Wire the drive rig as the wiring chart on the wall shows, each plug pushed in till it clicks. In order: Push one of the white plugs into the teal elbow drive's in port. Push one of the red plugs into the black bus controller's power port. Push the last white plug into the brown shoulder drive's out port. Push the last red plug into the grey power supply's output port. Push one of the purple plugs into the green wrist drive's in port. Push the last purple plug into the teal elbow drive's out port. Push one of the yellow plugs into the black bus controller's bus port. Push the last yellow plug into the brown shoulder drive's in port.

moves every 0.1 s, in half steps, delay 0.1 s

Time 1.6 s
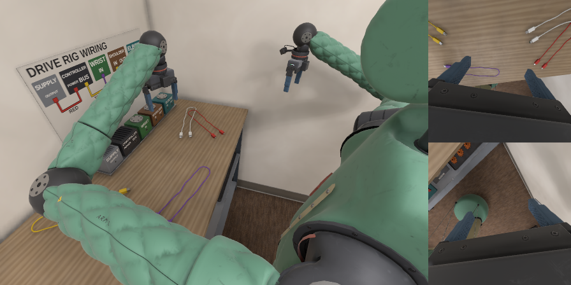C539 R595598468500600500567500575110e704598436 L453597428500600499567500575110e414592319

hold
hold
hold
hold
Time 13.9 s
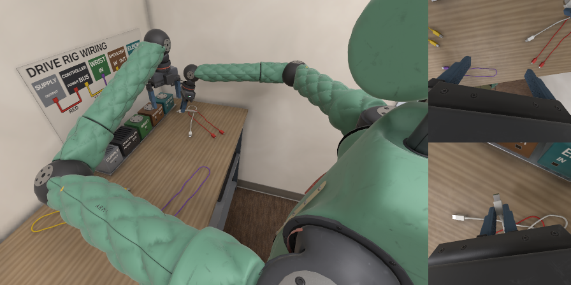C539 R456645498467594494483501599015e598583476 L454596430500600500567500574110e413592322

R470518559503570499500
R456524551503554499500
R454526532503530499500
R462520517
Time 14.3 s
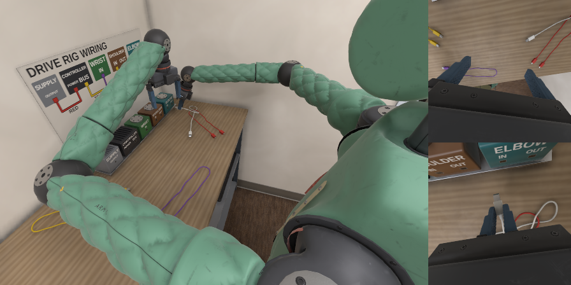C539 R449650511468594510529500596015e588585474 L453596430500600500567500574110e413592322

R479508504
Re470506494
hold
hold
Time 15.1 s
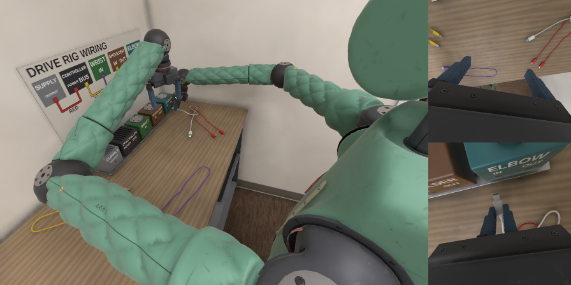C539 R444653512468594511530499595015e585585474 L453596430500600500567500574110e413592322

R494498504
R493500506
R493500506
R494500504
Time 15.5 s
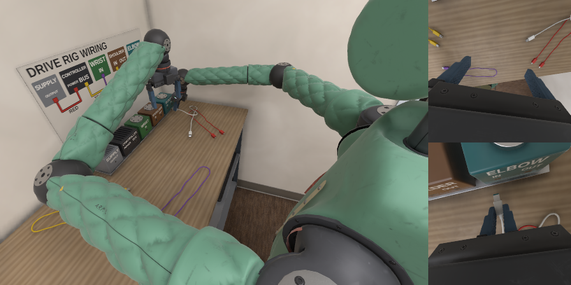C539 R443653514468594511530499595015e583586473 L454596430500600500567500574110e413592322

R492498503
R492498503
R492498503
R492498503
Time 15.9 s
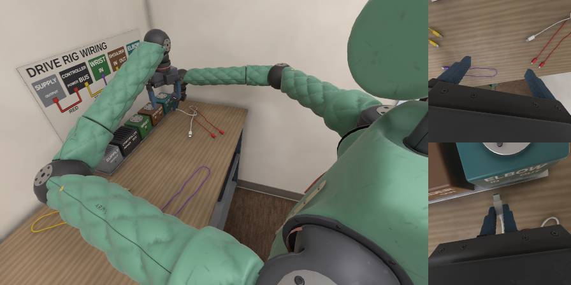C539 R442654515468594511530499595015e580586473 L454596430500600500567500574110e413592322

R494498504
R494498504
R493498501499500502500
R491496501
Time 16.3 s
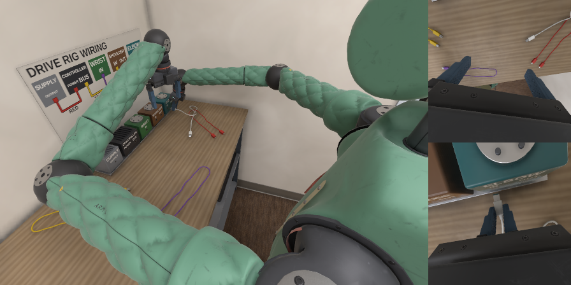C539 R440654516468594511530500595015e579587472 L454596430500600500567500574110e413592322

R491496501
R491496501
R489496500
R489496500
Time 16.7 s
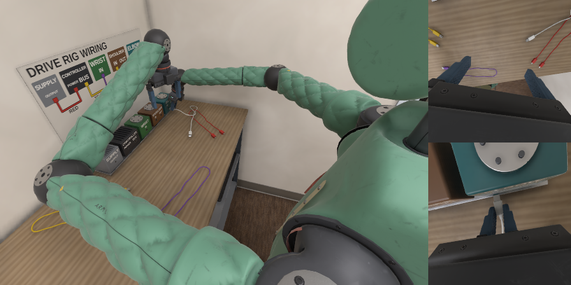C539 R438655517468594510530500595015e576587472 L454596430500600500567500574110e413592322

R491496501
R489496500
R488496502
R487496501
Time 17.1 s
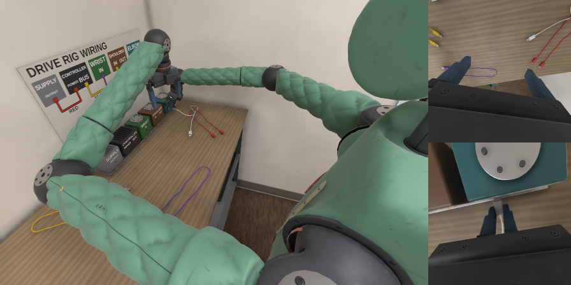C539 R436654518468594510530500595015e574588471 L454596430500600500567500574110e413592322

R487496501
R484498502
R487498501
R502496496502500501500
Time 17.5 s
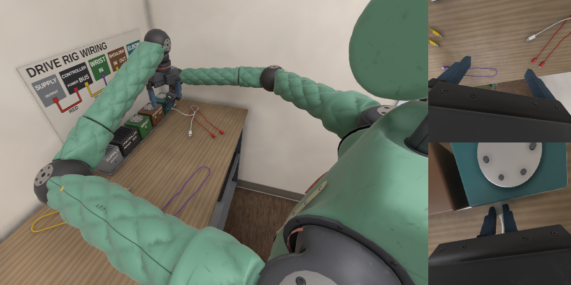C539 R435654518469595510530500595015e571588470 L454596430500600500568500574110e413592322

L499498497
hold
R499496497
hold
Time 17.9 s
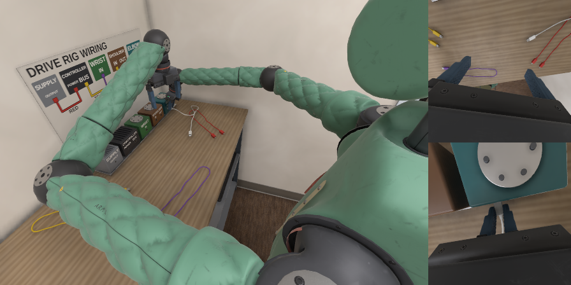C539 R435654518469594510530500595015e572588470 L453597430500600500567500574110e413592322

hold
R499496497501500503521
hold
R502494496500500500500
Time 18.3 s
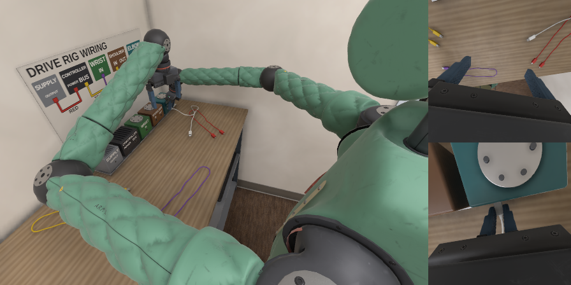C539 R435654518468594510530500595031e572588471 L453596430500600500567500574110e413592322

R502492496
R502490496
R504488495 L499496493
R509476495 L486500481e486486481
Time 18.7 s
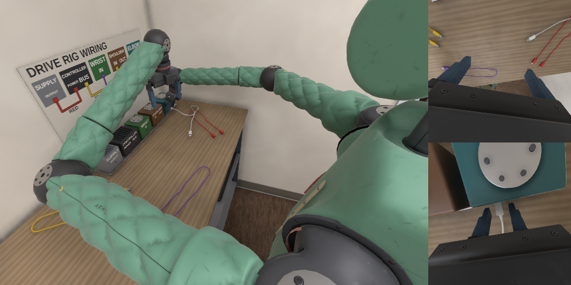C539 R435654518468594510530500595036e573587471 L453596429500600500567500574110e413592321

R517462492 L472504464502504501500e471470457
R533450479500496500500 L453504441502510501500e452446423
R552444466500488500500 L439508424504518502500e445426398
R565458454500466500500 L427510412505526504500e443410378
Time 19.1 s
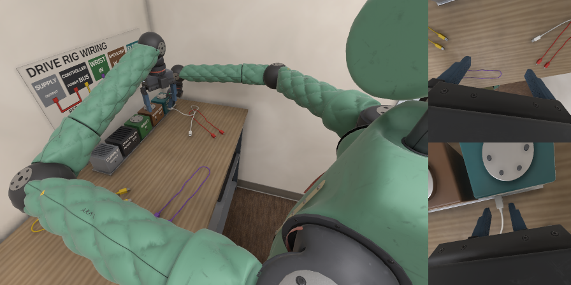C539 R440646516468594510528500596036e582583473 L446598421499600500571500570110e403580305

R570476447500442500500 L422510408507530505500
R570498447500428500500 L418516406506532502500
R564496451500424500500 L417516410506534502500
R563500449498420499500e534516502 L416516407506534502500e476486379
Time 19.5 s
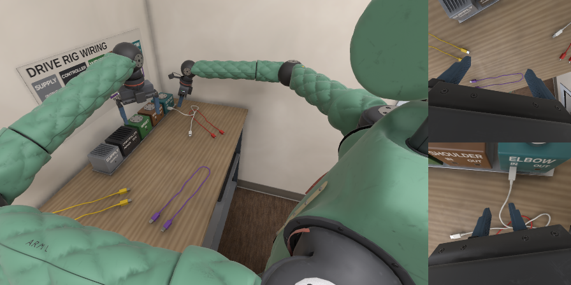C539 R455642505466594497486499599036e598585475 L430601402497600506585500552110e395576278

R566498448498420499500e528512501 L417514404507532503500e483484377
R568496447498420499500e524512499 L420508403507532503500e489506382
R570496447500420500500e518516499 L423514404507532503500e494524393
R569498451500420500500e513512499 L422514408507532503500e502522394
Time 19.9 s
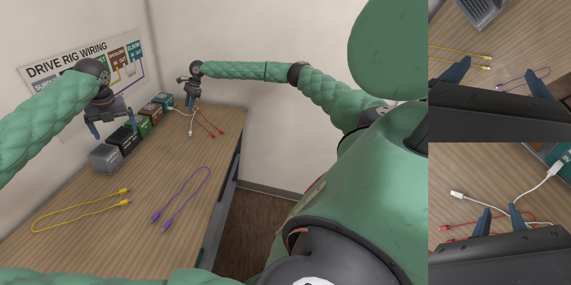C539 R469642495474594479434499575036e608586476 L412605382496599512595500530110e392575250

R568500453498420499500e509508499 L421516410506532501500e507522397
R568500453498420499500e507506499 L429512417504524500500e506518414
R570502454498422499500e507506499 L439512428503514499500e507514433
R572504454498422499500e504506500 L457506447502506501500
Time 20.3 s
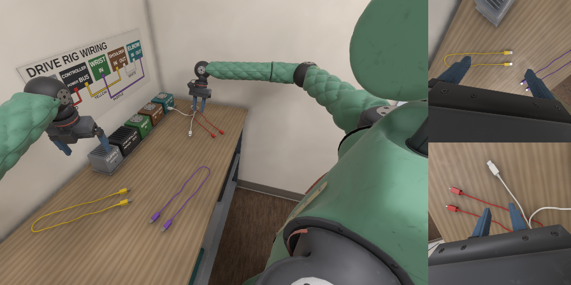C539 R483642485490594468404499527036e614586476 L396608364499599517599500510110e394578228

R573506455499420497500e507508499 L472502464
R573508457500418500500e504506500 L486500481
R570510458500422500500e509502499
R572516459501434498500
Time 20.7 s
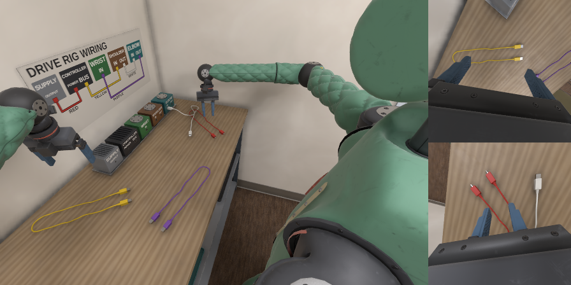C539 R498644476509594468405499469036e620586475 L391610357499598518600500508110e395578223

R571520456499448497500
R557520463498468499500
R537512474498488499500
R519506486
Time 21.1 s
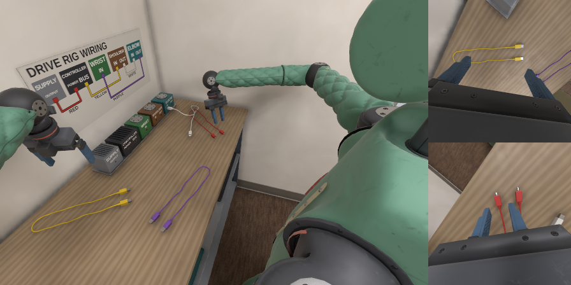C539 R511648468519594472419499441036e627587475 L391609357499598517600500509110e395578223

R507500494500500500500
hold
R501496498
hold
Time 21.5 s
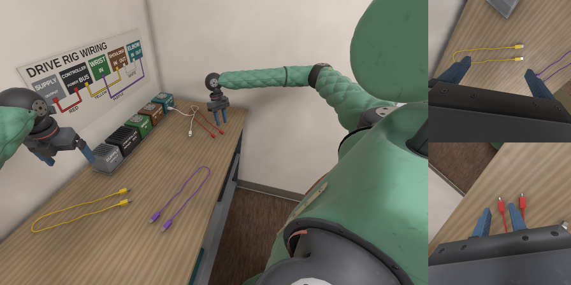C539 R512649467519594472419499441036e628587474 L391610357499598517600500509110e395578223

hold
L503494497
L503494497
hold
hold
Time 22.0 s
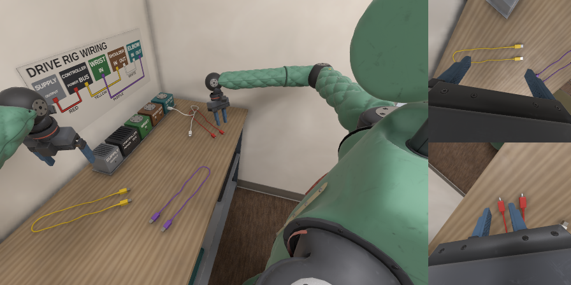C539 R512649467519594472419499441036e628587474 L391609357499598517600500509110e395578223

R498518499
R496540500
R498552499501502498500e480520500
R500552500e480518500
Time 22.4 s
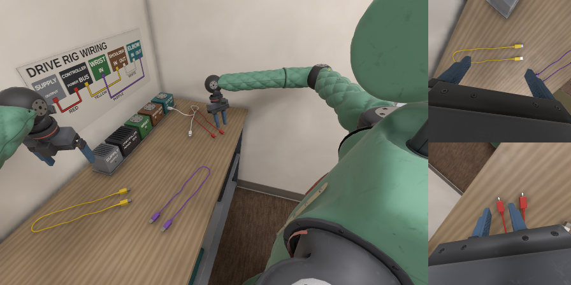C539 R511655467520594472419499441036e627590474 L391609357499598517600500509110e395578223

R500540500e480516500
R501526498
R501510498
R501502498
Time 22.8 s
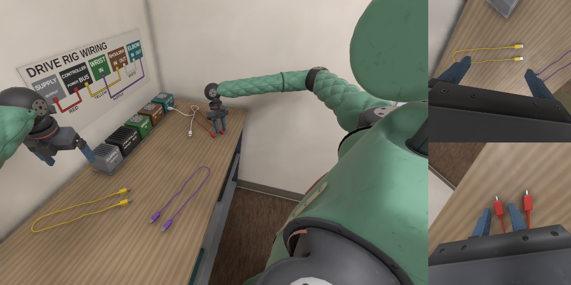C539 R511663467520594472419500442036e626592474 L391609357499598517600500509110e395578223

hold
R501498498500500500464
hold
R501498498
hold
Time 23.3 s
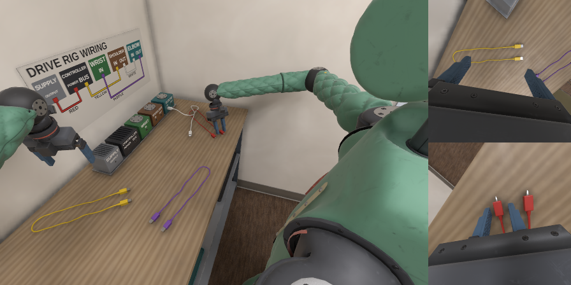C539 R511663467520594472419500442016e626592474 L391609357499598517600500509110e395578223

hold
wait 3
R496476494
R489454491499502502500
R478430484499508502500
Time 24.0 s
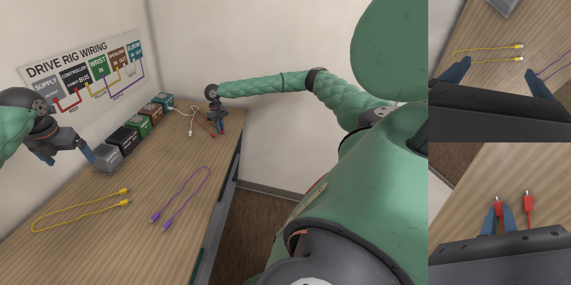C539 R510660467520594472419500442015e625591474 L391609357499598517600500509110e395578223

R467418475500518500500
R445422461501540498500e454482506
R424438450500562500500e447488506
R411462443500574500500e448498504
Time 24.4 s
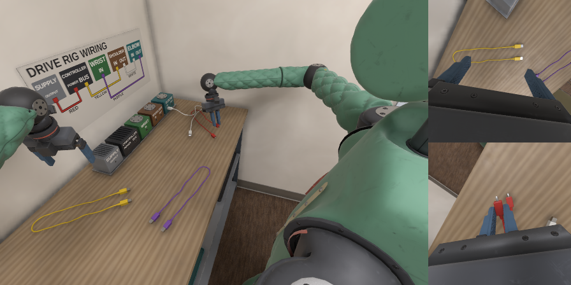C539 R501645460513594469408500461015e619587475 L391609357499598517600500509110e395578223

R408480441499578502500e443510502
R402490439499582502500e441512501
R402496439499584502500e437514499
R405498442499582502500e435508499
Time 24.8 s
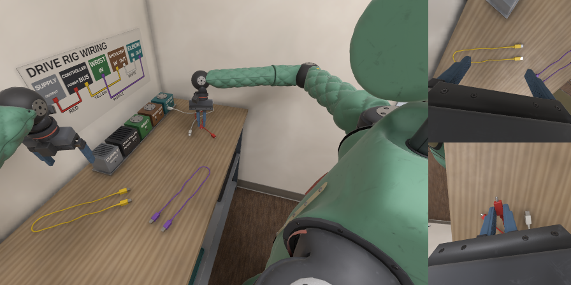C539 R480642448494594467402500518015e609588476 L391609357499598517600500509110e395578223

R404502444499582502500
R404504444499580502500
R404506444500582500500 L503496499
R406506445500582500500
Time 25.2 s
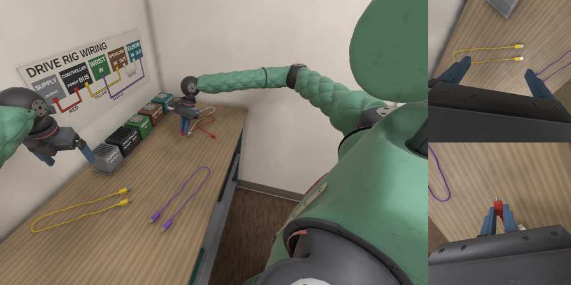C539 R460642436476594475429500571015e595588475 L391609357499598517600500509110e395578223

R407504447501582503500e402502484
R406504449501582503500e389498479
R407506452502580501500
R405514457502578501500
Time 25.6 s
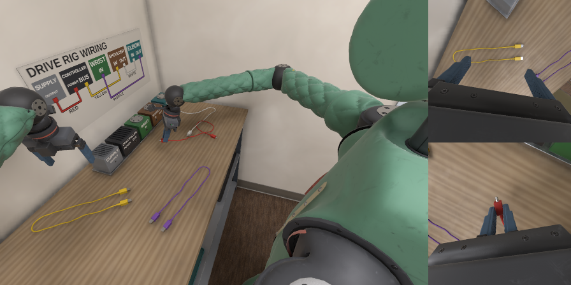C539 R439644425466594493482500598015e573588471 L391609357499598517600500509110e395578223

R404520465502572501500
R410532481500552500500
R417538495499532502500e408524456
R440534507501514503500e436522466
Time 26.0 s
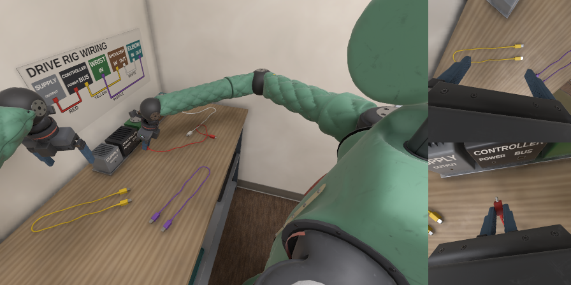C539 R419650419468594509527500596015e552591462 L391609357499598517600500509110e395578224

R463524510
R483514508
hold
hold
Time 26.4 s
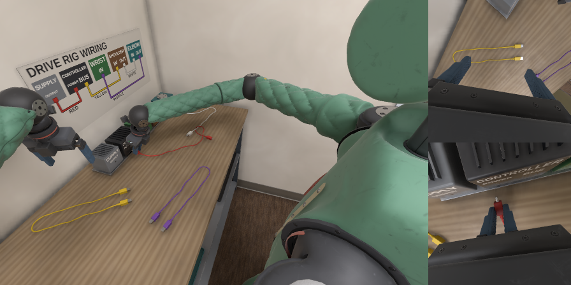C539 R411655420467594510530500595015e547593460 L391609357499598517600500509110e395578223

hold
hold
hold
R504498502
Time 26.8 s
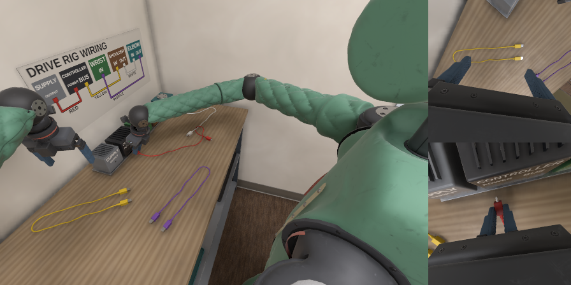C539 R411655420467594510530500595015e547593460 L391609357499598517600500509110e395578223

R505498504
hold
hold
R503496499
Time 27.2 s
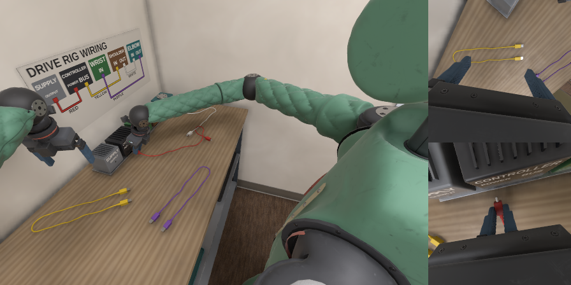C539 R411655420467594510530500595015e548593460 L391609357499598517600500509110e395578223

hold
R502496501499502497500
R498496504498502495500
R496496505497500492500
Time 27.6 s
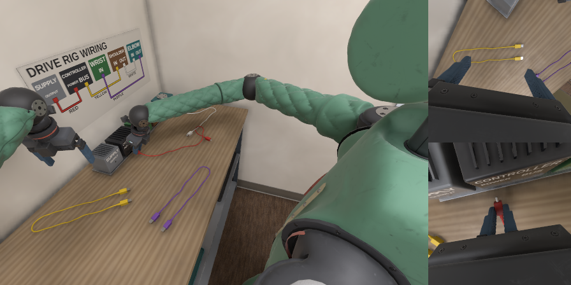C539 R411655421468594510531500595015e547593459 L391609357499598517600500509110e395578223

R498496506498500490500
R498496506497500492500
R495496507499500493500
R497496507499500493500
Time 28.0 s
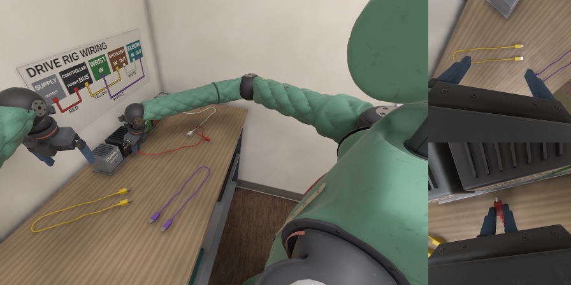C539 R410655422474596508531500595015e544592458 L391609357499598517600500509110e395578223

R496494505498500495500
R496496505498500495500
R494496504498500495500
R494496504
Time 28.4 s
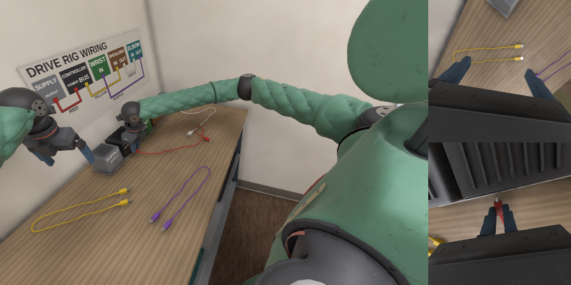C539 R408655423479597507530500595015e541592456 L391609357499598517600500509110e395578223

R494496504499500497500
R496496505
R494496504
R495496502
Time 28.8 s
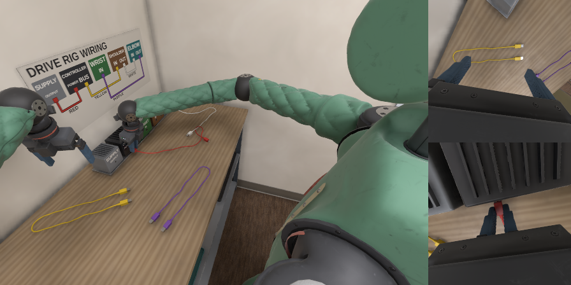C539 R407655424481598506531500595015e539592455 L391609357499598517600500509110e395578223

R490496502
R490500504
R490500504
R489500506
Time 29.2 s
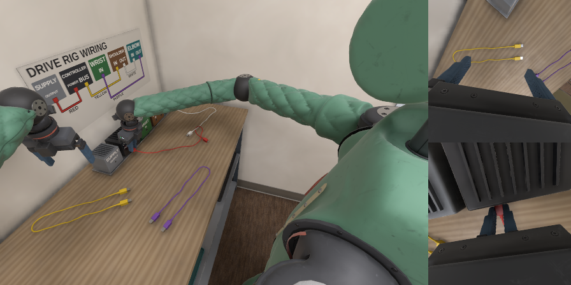C539 R405654424482598506530500595015e537592454 L391609357499598517600500509110e395578224

R486500507
R504500500
R507500499501500503500
hold
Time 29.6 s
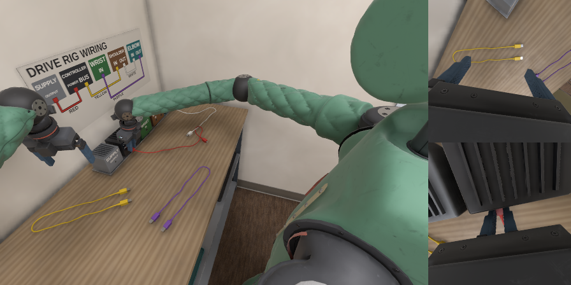C539 R404654424481598506531500595015e538592454 L391609357499598517600500509110e395578223

hold
hold
hold
R506500501500500500521
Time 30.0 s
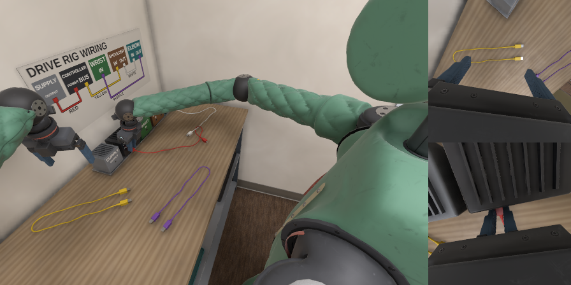C539 R404654424481598506530500595015e538592454 L391609357499598517600500509110e395578223

R506498501
hold
R506496501
R504492500
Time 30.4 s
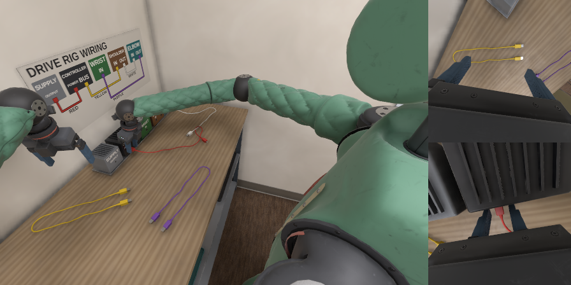C539 R405654424481598506530500595036e538592455 L391609357499598517600500509110e395578223

R504488500
R507476499
R515460500
R536448507499498502500
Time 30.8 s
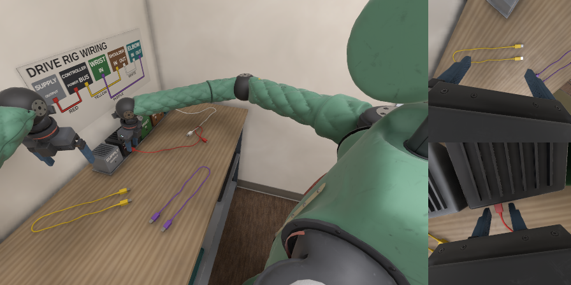C539 R406650424481598506531500595036e539590456 L391609357499598517600500509110e395578223

R558450518499492502500
R582464537501472503500e574488540
R601482549502448505500e601500548
R609492560501434507500e615508547
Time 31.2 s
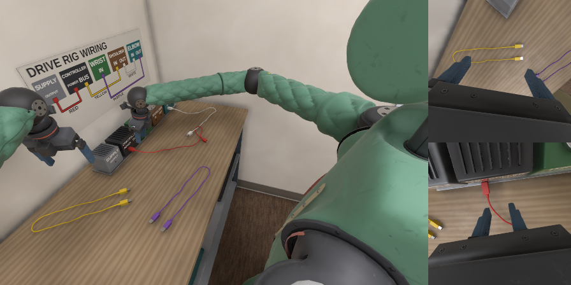C539 R422643431477597503510500599036e557587465 L391609357499598517600500509110e395578224

R610496564499426508500e620516540
R610500573497420507500e618518533
R609502575497420507500e615518525
R605506575495424507500e598522516
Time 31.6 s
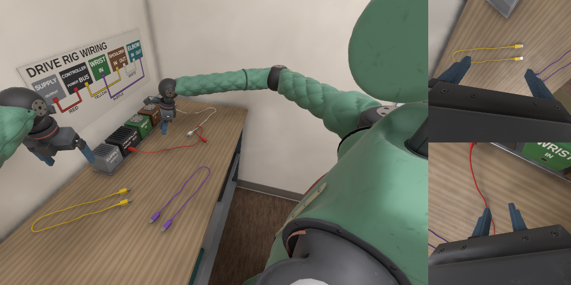C539 R445643446474596488456499590036e584589473 L391609357499598517600500509110e395578223

R607512576495424507500e589522510
R595520567495438507500e572522505
R585524560496452505500e556518502
R560520543497474501500
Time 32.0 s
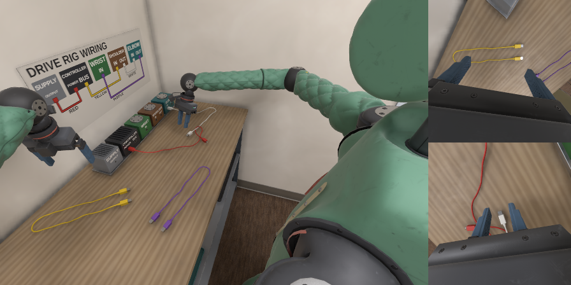C539 R465647461479594473420499560036e604592475 L391609357499598517600500509110e395578223

R538512529
R520506515500498500500
hold
hold
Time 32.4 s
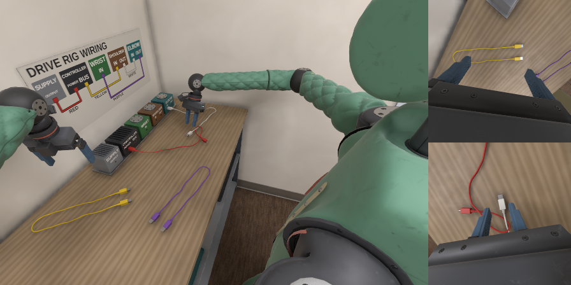C539 R470649465480594472418499557036e608593475 L391609357499598517600500509110e395578223

hold
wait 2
R502498496
hold
hold
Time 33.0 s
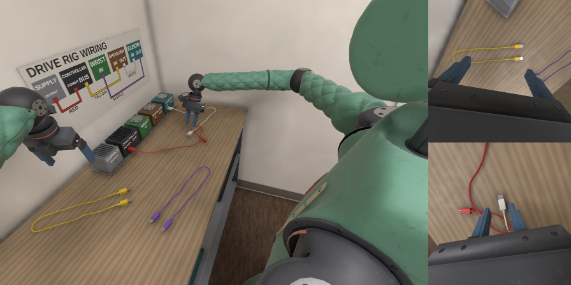C539 R470649465480594472418499557036e608593475 L391609357499598517600500509110e395578223

R501496498
hold
R501500498
R500518500
R499538502
R499550502
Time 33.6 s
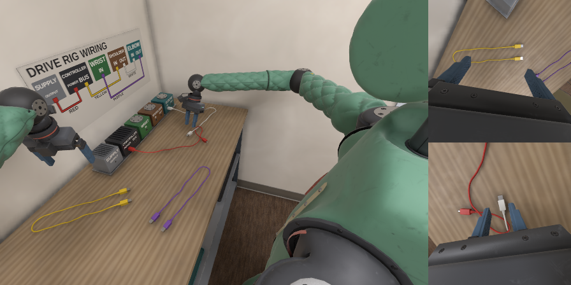C539 R470652465480594472418499557036e607595475 L391609357499598517600500509110e395578223

R500548500500500500500e480522496
R503540499e482516497
R502526501
R503512499
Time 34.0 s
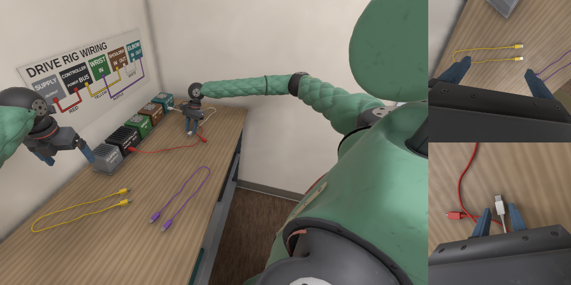C539 R469662465480594472418500557036e607598474 L391609357499598517600500509110e395578223

hold
hold
R502498501500500500464
hold
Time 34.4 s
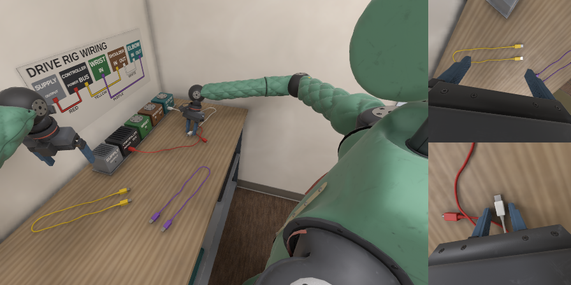C539 R469663465480594472418500557036e607598474 L391609357499598517600500509110e395578223

R501498498
hold
hold
hold
